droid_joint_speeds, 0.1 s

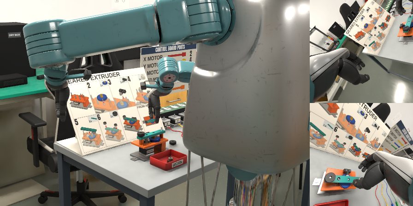R joints 43 18 -62 92 7 -96 87, 494 -124 140, 0 1 -100, 85 -53 0, 38, tips 15 20 124, 21 74 125, 4 73 125. L joints 75 52 -90 91 70 -41 14, 536 241 212, 0 0 -100, -86 51 0, 27, tips 16 -25 125, 21 -68 125, 4 -67 125. Torso joints 483. Base. Camera -515 912 581, 67 -69 -26, -71 -70 2

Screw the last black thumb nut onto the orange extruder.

[-0.13, 0.71, 0.12, 0.29, 0.31, 0.71, -0.60, 0.60, 0.000, 0.000, 0.000, 0.000, 0.000, 0.000, 0.000, 0.000, 0.000, 0.00, 0.00, 0.00, 0.00, 0.00, 0.00, 0.00, 0.72, 0.000, 0.000, 0.000, 0.000, 0.000, 0.000, 0.000, 0.000, 0.000, 0.000, 0.000, 0.000, 0.00]
